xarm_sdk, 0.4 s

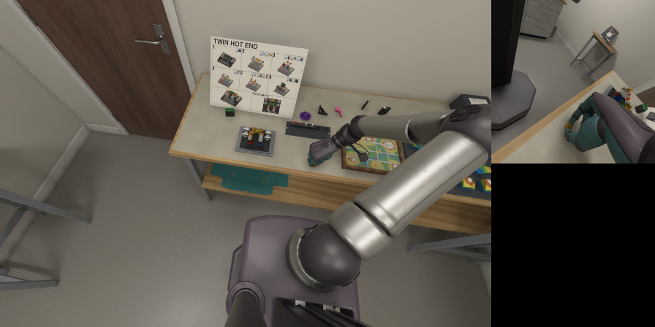R 448 -73 16, -1 2 -100, -38 92 2, 3, tips 15 33 124, 16 58 125, 7 44 67, -9 40 59, -21 40 53. Base. Camera 6 161 790, 46 7 -88, 14 -99 0
arm.set_servo_cartesian([448.3, -73.2, 15.6, 178.7, 0.0, -157.7])
arm.set_gripper_position(23)
arm.move_thumb(15.3, 33.4, 123.9)
arm.move_index(15.8, 57.9, 124.9)
arm.move_middle(6.8, 44.1, 66.9)
arm.move_ring(-9.4, 40.2, 59.4)
arm.move_little(-20.9, 40.0, 53.5)
base.move(0.0, 0.0, 0.0)

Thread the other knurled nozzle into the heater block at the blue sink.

arm.set_servo_cartesian([455.3, -50.7, 47.8, 178.7, -0.1, -155.6])
arm.set_gripper_position(0)
arm.move_thumb(16.3, 49.0, 118.7)
arm.move_index(18.0, 42.8, 119.2)
arm.move_middle(6.9, 44.1, 63.4)
arm.move_ring(-9.5, 41.2, 56.8)
arm.move_little(-21.1, 41.0, 51.1)
base.move(0.0, 0.1, 0.0)
